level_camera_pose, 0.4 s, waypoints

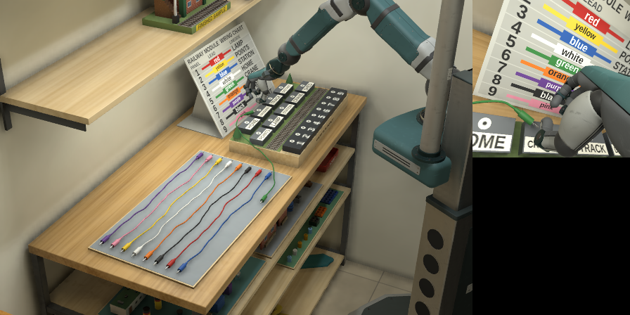R 67 1171 2295, -12 99 -10, -63 0 77, 10, tips 18 29 107, 18 65 108, 6 43 74. Base. Camera 2102, 0 52 85, 100 0 0
R517793824488599490437500577010t500500500i500500500m500500500 B500500500

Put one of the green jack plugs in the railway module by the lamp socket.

R513803820480597486443500582010
